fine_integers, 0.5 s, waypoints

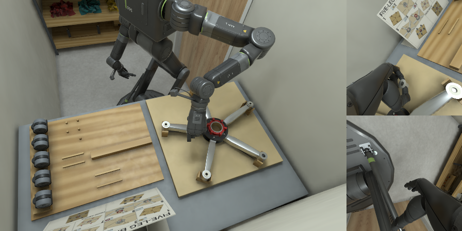R -42 -210 488, -65 53 -54, 3 -69 -72, 96, tips 15 -12 123, 21 106 124, 4 106 125, -12 107 122, -28 104 102. L 257 537 961, -10 -4 -99, -78 -62 10, 3, tips 18 -33 106, 19 -58 108, 7 -45 63, -10 -43 56, -22 -42 51. Base. Camera 687 720 1776, -46 -30 -84, -68 73 11
-4210,-21046,48843,-22241,-3890,8057,9600,1511,-1206,12307,2110,10567,12423,404,10636,12531,-1245,10672,12161,-2805,10440,10220,25678,53726,96112,27586,-13244,-1063,329,1774,-3326,10630,1892,-5786,10800,664,-4523,6266,-1001,-4306,5573,-2199,-4221,5066,0,0,0

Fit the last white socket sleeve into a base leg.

-4214,-21035,48838,-22219,-3894,8061,9600,1492,-1200,12307,2112,10562,12425,393,10631,12533,-1256,10666,12164,-2816,10434,10224,14701,70209,95543,29658,-5500,-1048,0,1785,-3848,10339,1994,-4990,10384,667,-4478,6301,-1030,-4245,5598,-2162,-4221,5056,-1,16,-1
